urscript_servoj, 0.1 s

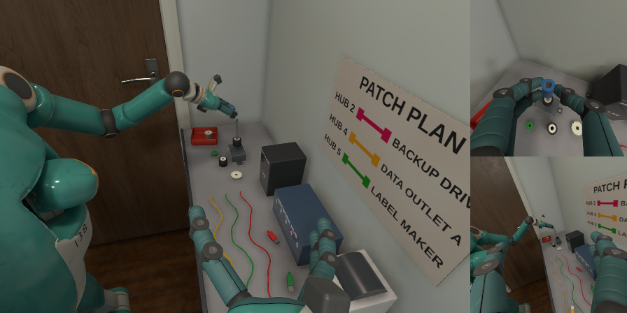R joints 25 46 31 114 -60 79 -112, 405 -260 1165, 32 94 -7, 91 -33 -25, 126, tips 0 -75 146, 12 74 147, -12 74 147. L joints 36 42 -6 112 17 -84 127, 596 353 966, 77 18 -61, 23 -97 0, 13, tips 0 15 145, 12 -15 147, -12 -15 147. Torso joints 470. Base. Camera 310 -419 1411, 29 73 -62, 93 -36 0
servoj([0.4358, 0.7958, 0.5432, 1.9963, -1.0479, 1.3803, -1.9492]) # right
rq_move(0) # right
set_thumb([0.000, -0.075, 0.146]) # right
set_index([0.012, 0.074, 0.147]) # right
set_middle([-0.012, 0.074, 0.147]) # right
servoj([0.6291, 0.7274, -0.0961, 1.9509, 0.3022, -1.4590, 2.2229]) # left
rq_move(228) # left
set_thumb([0.000, 0.015, 0.145]) # left
set_index([0.012, -0.015, 0.147]) # left
set_middle([-0.012, -0.015, 0.147]) # left
set_torso([0.470])
set_base([0.000, 0.000, 0.0000])

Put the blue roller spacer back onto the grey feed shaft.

servoj([0.4363, 0.7966, 0.5449, 1.9978, -1.0467, 1.3800, -1.9483]) # right
servoj([0.6597, 0.7176, -0.1055, 1.8916, 0.2919, -1.4260, 2.2074]) # left
rq_move(255) # left
set_thumb([0.000, 0.008, 0.142]) # left
set_index([0.012, -0.008, 0.145]) # left
set_middle([-0.012, -0.009, 0.144]) # left
set_base([0.000, 0.000, 0.0001])
